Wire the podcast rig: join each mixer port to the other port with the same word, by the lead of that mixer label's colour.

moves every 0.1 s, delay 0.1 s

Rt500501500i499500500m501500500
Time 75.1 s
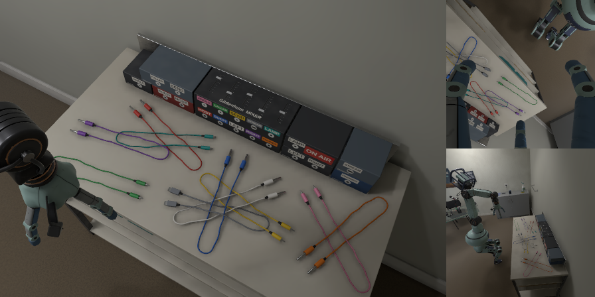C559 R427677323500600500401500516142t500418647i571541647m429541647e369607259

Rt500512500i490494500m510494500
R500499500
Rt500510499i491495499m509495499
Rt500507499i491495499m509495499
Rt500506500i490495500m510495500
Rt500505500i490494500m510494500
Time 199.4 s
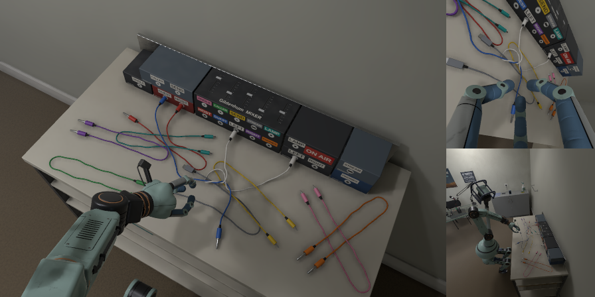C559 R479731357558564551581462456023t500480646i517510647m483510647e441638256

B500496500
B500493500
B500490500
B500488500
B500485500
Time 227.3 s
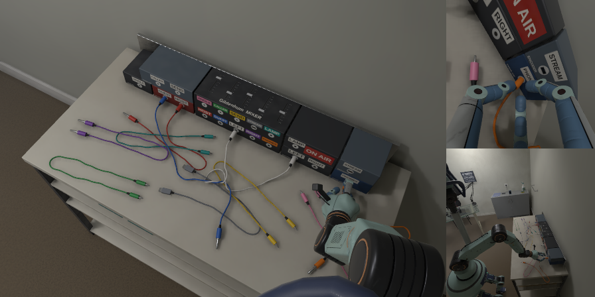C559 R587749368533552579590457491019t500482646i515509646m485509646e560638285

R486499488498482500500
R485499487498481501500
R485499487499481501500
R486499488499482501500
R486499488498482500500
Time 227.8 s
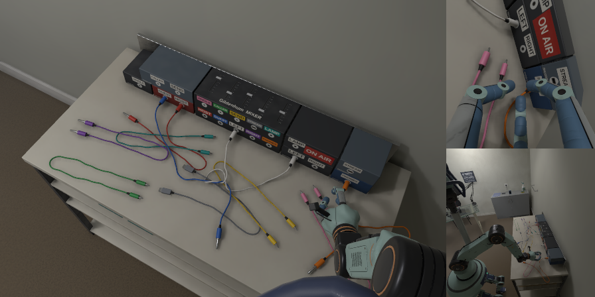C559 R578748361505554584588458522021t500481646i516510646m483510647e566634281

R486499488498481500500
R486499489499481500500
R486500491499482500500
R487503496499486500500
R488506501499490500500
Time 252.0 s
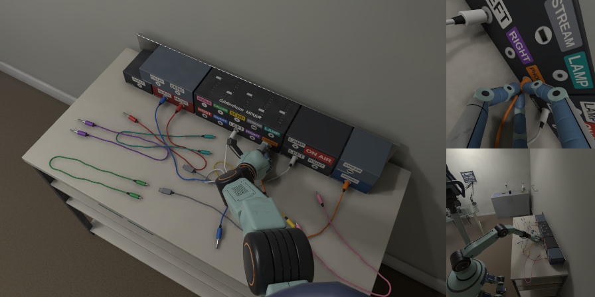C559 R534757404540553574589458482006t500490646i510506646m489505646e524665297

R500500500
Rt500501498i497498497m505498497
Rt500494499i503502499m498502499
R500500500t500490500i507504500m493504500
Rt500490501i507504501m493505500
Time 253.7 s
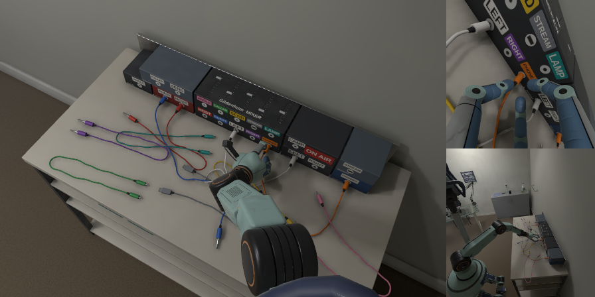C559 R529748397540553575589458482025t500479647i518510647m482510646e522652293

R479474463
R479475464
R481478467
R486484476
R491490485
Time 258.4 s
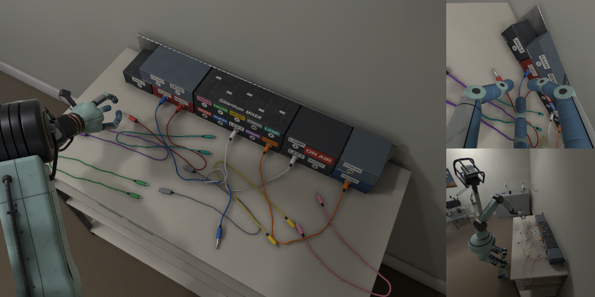C559 R419732426540553575589458482025t500479647i518510647m482510646e419629334

B500518500
B500515500
B500512500
B500510500
B500507500
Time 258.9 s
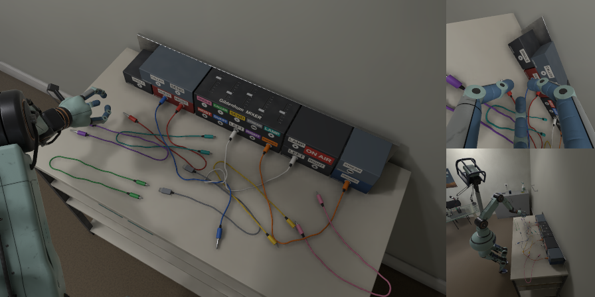C559 R410732430540553575589458482025t500479647i518510647m482510646e410629338

B500504500
hold
hold
hold
hold
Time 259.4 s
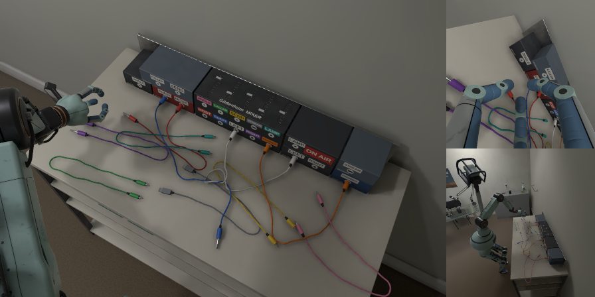C559 R409732431540553575589458482025t500479647i518510647m482510646e409629339

hold
R500501500500497500500
R501501500500494500500
R501502500500490500500
R501504500500486500500
R502505500500483500500
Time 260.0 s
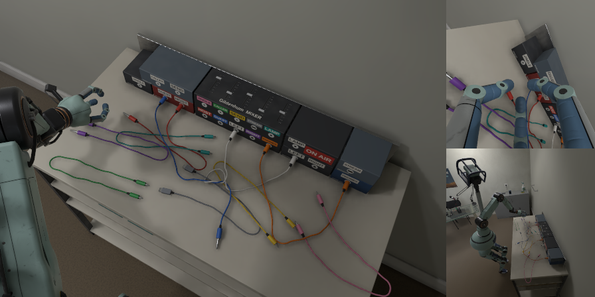C559 R409732431533553578590458490025t500479647i518510647m482510646e411628339

R502505500499482501500
R501506500499482501500
R501506500499482500500
R501505500500481500500
R502505500500481500500
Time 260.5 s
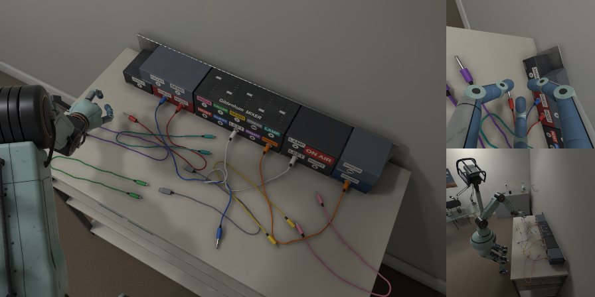C559 R409735431506554584589458520025t500479647i518510647m482510646e420627339

R502505500499481500500
R501505500499481500500
R501505500500481501500
R500505500500481501500
R500504500500481500500
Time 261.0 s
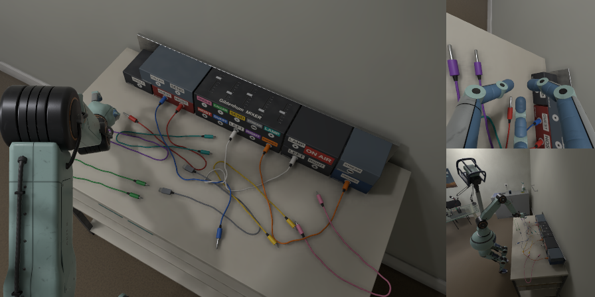C559 R409738431478555581576458549025t500479647i518510647m482510646e431628341

R499505499499481500500
R498505499499481500500
R498504499500481500500
R499504499500481500500
R499505499500481499500
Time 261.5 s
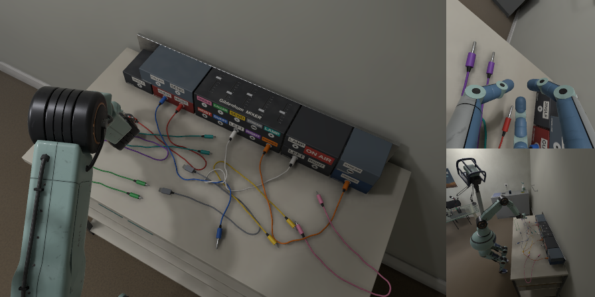C559 R408741430452555568555459572025t500479647i518510647m482510646e439632343

R499505499500481499500
R498505499499481500500
R498505499499481500500
R499505499500481500500
R499505499500482500500
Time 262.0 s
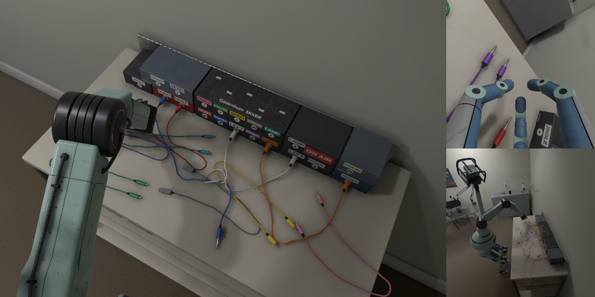C559 R406743430432556547527459587025t500479647i518510647m482510646e444640347

R498505499500482499500
R498505500500482499500
R498505500500482500500
R499508499500484500500
R499510499500488500500
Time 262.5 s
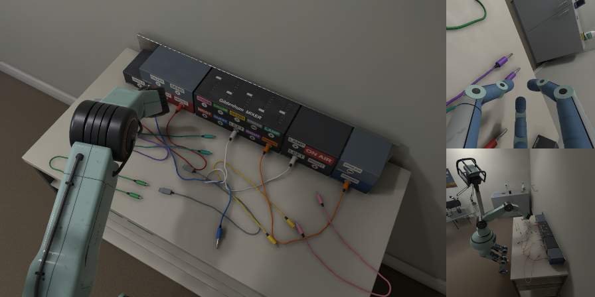C559 R405746429421557521495459591025t500479647i518510647m482510646e446653351

R499511500500493500500
R499509500500497500500
R500505500
R500501500
hold
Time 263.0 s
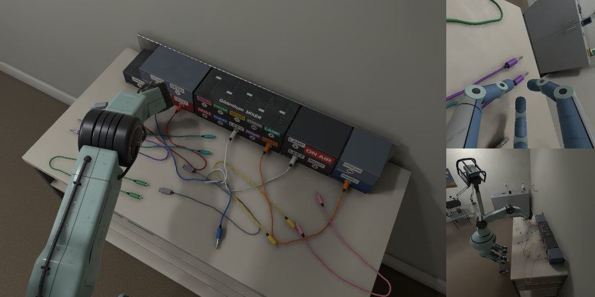C559 R405751428419557511483459590025t500479647i518510647m482510646e446662354

hold
R497502501500502500500t500501500i499500500
R492504503500505500500m501500500
R486507504500509500500
R482509505500511500500
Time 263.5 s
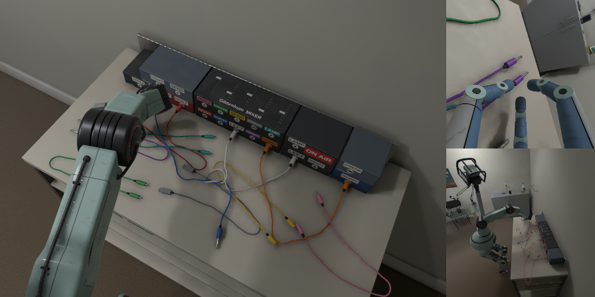C559 R403752429419557514487459590024t500480647i517510647m482511646e445661354

R484511504500511500500
R487512503500509500500
R492512502
R496512501500502500500
R498508501
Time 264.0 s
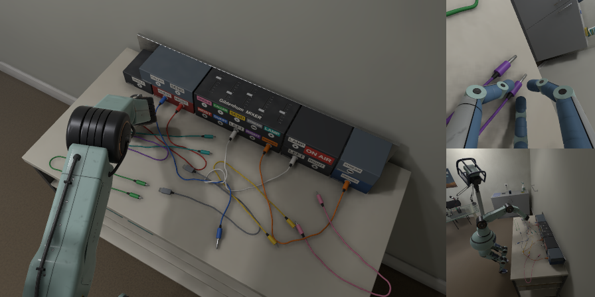C559 R396757431422557527501459591024t500480647i517510646m483510646e441660354

R499505501t500505500i496497500m504497500
R500506500m508495500
R500507500t500503501i496497500m503497501
Rt500497501i496498500m498499500
R500505501500500499500i496498500
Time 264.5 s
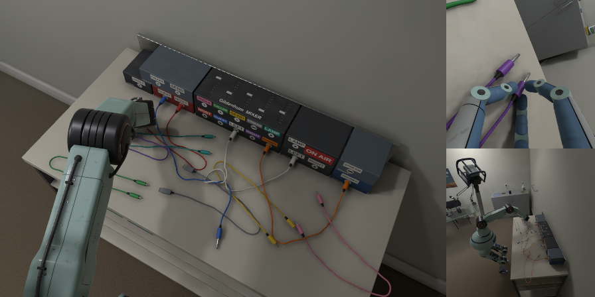C559 R396760431422557527502459591013t500487646i514508647m488510647e441662354

Rt500501500i497498498m504495498
Rt500502500i496498497m506493498
R500503500
R500500500
R501497500
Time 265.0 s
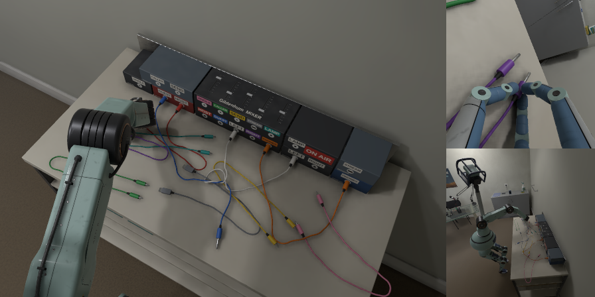C559 R396760431423557528502459591009t500488645i508505644m489510647e441662354

R501492500
R501486500i501501501m503496498
R501484500
R501486499
R501489500
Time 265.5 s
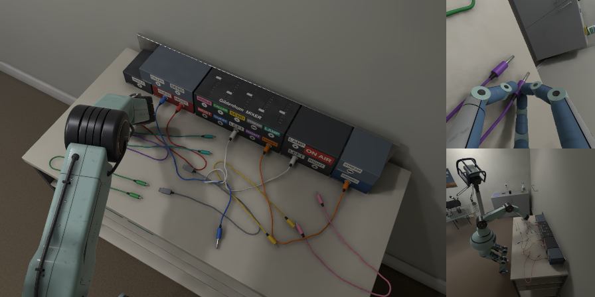C559 R396755431423557528502459591010t500486646i508505645m489509647e441657353

hold
hold
R500500500
hold
R500498501
R503492506500503500500
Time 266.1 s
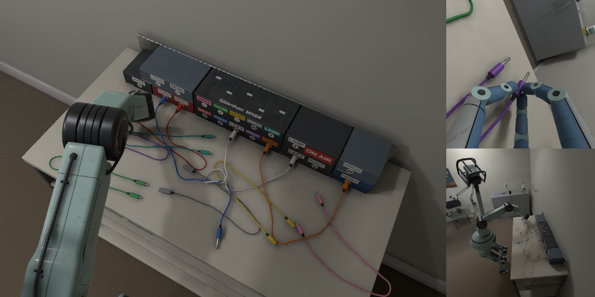C559 R396752431423558527502459591010t500486646i509505645m489509647e441655353

R506487513500508501500
R510492518500513501500
R512503519501515500500m502495498
R507518518501515500500
R500529514500513500500
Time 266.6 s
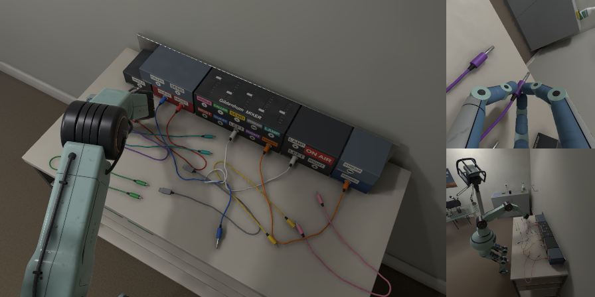C559 R400749438428557540517459589010t500486646i509505645m489509647e441653352

R497526508500508500500t500505498i499499499m504495498
R498515503i498499499m505495497
Ri499499500m504496498
R500501500t500503498i501500500m503496498
hold
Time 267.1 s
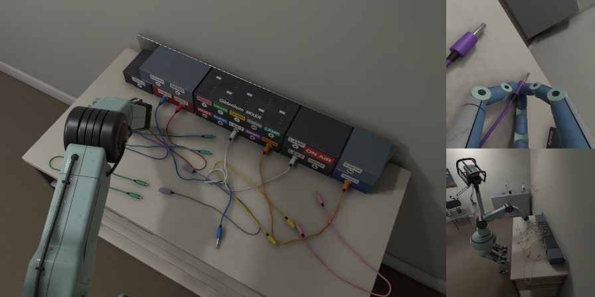C559 R400759443433556549528459587009t500486646i508505644m488509647e440660354

hold
R499500501500498500500t500502499m501498499
R499499501500496500500t500500501i499500500m501500500
R499498502500495500500t500498500i501501500m498501500
R499499502499496499500t500496500i503502500m497502500
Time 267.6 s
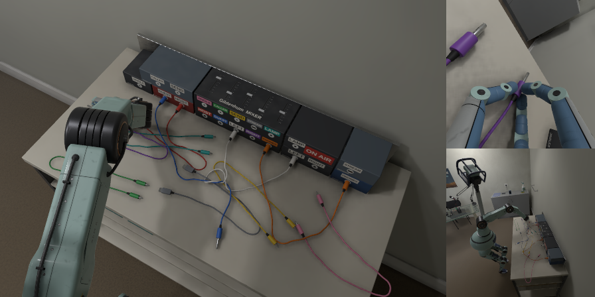C559 R400759443432556547526459587010t500486646i509505644m488510647e440661354

R499502501
R499504500500499500500t500504500i500500502m504495499
R500505500t500504500i500500502
R501505500t500503501
Rt500499500m502497498
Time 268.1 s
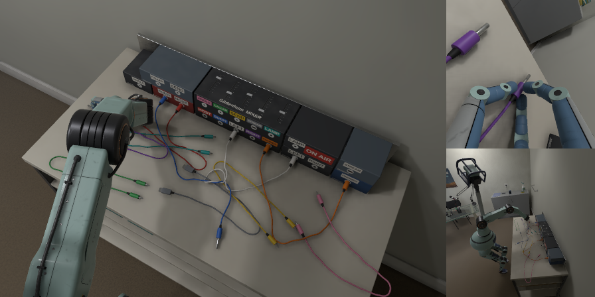C559 R399759443430557544522459589012t500486646i511506646m488509647e440663355

Rt500502499i496498498m506494496
hold
Ri497498498
R501501501m505493497
R501499501
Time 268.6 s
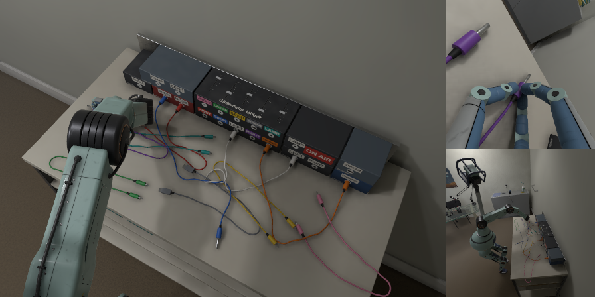C559 R399760443430557544522459589008t500487645i508505645m488510647e440664355

R501495500
R502491499
R503486498i502501501m501495499
R503485498
R503486499
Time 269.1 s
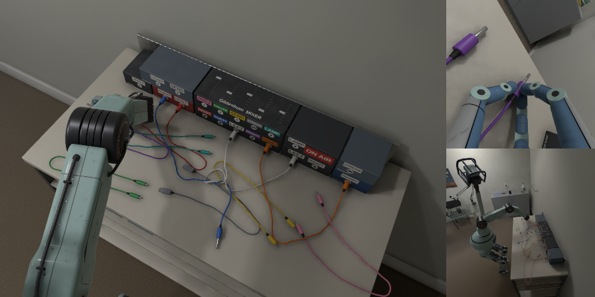C559 R400756443431557544522459588008t500485646i507504644m490509647e440660354

R502490498
R502494499
hold
hold
hold
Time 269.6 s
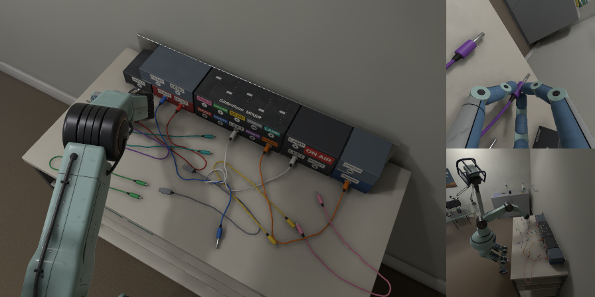C559 R401751442431557544522459588010t500485646i509505645m489508647e441656353

R503496498500503500500
R507490494500506500500
R515486488500510500500
R522486482500514500500
R528489477500517500500
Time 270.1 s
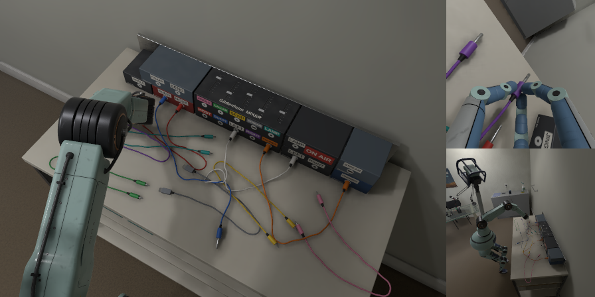C559 R406747439436557552532459585010t500485646i509505645m489508647e442649351

R532494474500518500500
R534499473500519500500
R534500473499519500500
R534500473499519500500t500505497i499499499m502494497
R534500474500518499500i498499499m503493497
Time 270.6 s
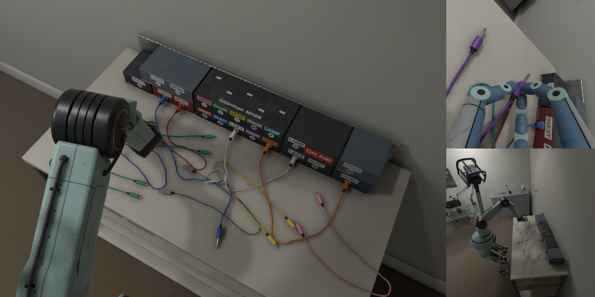C559 R425745425457557570559459569010t500485646i509505645m489508647e447634343

R534500473500519499500t500506497i497498498m504493496
R534500473500519500500i496498498m505492496
R533501474500519500500t500507497m506492496
R534500474500519500500i497498499m506492496
R533500474500519500500i498499499
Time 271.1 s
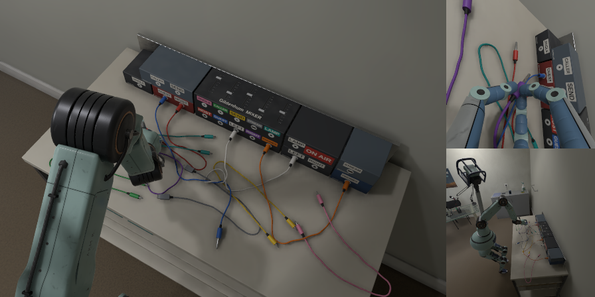C559 R444745411484557581580459545007t500486646i505503643m489508646e451627337

R534500474500519500500
R534500474500519500500
R533500474500519499500
R533500475499519499500
R534500475499519500500
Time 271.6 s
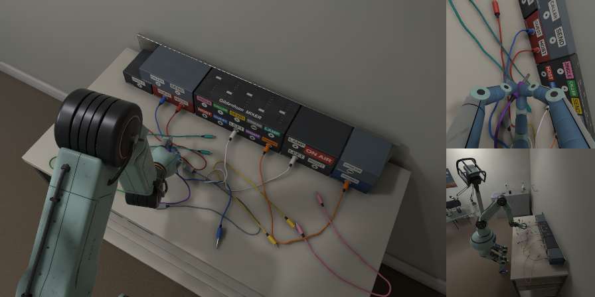C559 R464745397513557581590459514006t500486646i505503643m489508646e454624334

R533500475500519500500
R534500474500519500500
R534500474500519500500
R534500475500519499500
R534501475500519499500i499498499
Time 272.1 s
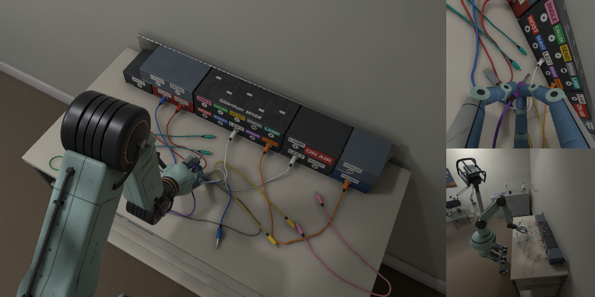C559 R484745383540557572590459483006t500486646i505503643m489508646e457623332

R533501475500519500500
R533500475500519500500
R534500475500519500500
R535500475500519500500
R534500476500519499500
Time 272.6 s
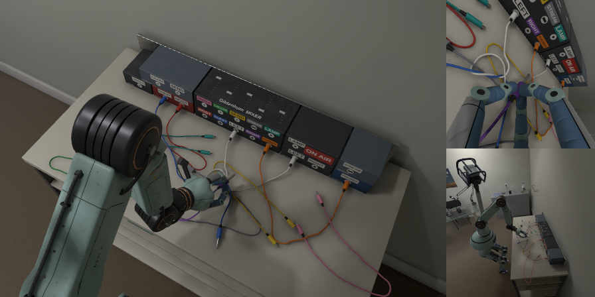C559 R503745369562557554578459453006t500486646i505502643m489508646e462623330

R534500475500519499500
R533501476500518500500
R530502481500516500500
R525505490500512500500t500508496m505492496
R515507507500504500500t500507497i501500500m503493497
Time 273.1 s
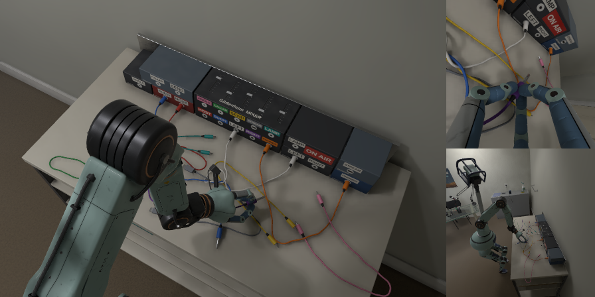C559 R520746357575557533561459432006t500486646i505502643m489508646e467624328

R504509524499495500500t500506498i502500501m502494498
R495509537500487499500
R491509545500482500500i500501500m504493497
R489509547500481500500t501506497i498501499m506492496
R490508547500481500500i497500499m507491496
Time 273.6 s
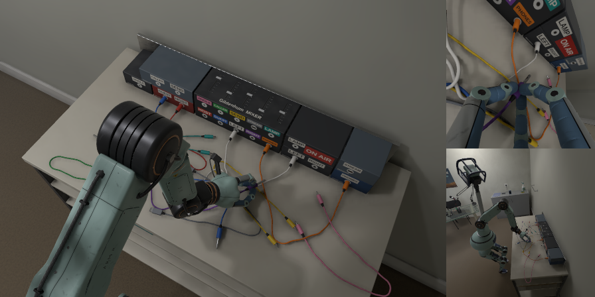C559 R521751374569557544570459442007t500486646i506503643m488508647e468630332

R491508546500480500500t501507496i498499499
R492507544501480501500
R496506538501481501500
R501504532500481500500
R504504525500484500500
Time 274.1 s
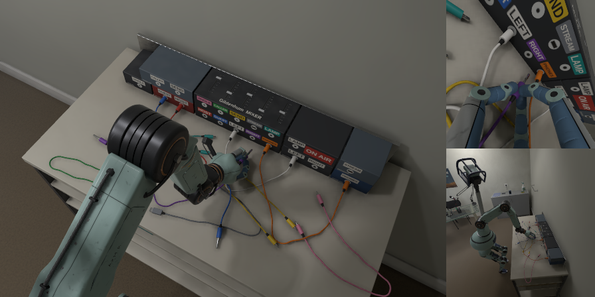C559 R516754397551557565586459469006t500487645i505503642m488508647e470636335

R506503519501487501500
R505502512500492501500
R503501507
R502500504501499500500t500504498i502501501m504493497
hold
